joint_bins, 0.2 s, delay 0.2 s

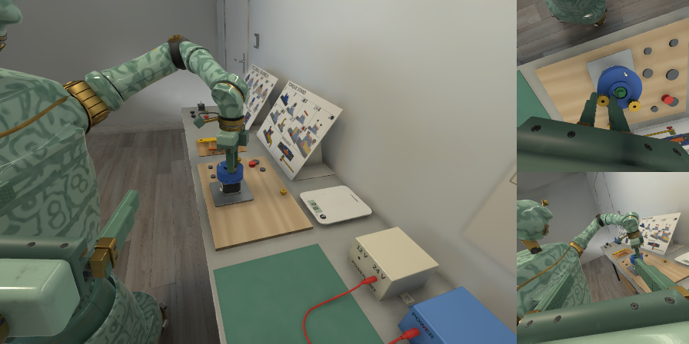R joints 60 60 -24 118 -52 77 -65, 394 -152 1156, -20 98 -8, 97 18 -13, 110. L joints 136 49 -123 110 -99 92 -162, 490 254 957, 1 0 -100, 12 99 1, 20. Torso joints 233. Camera 599 -321 1322, -5 83 -55, 100 9 5

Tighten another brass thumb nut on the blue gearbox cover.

128 128 128 128 128 128 128 255 128 128 128 128 128 128 127 82 128
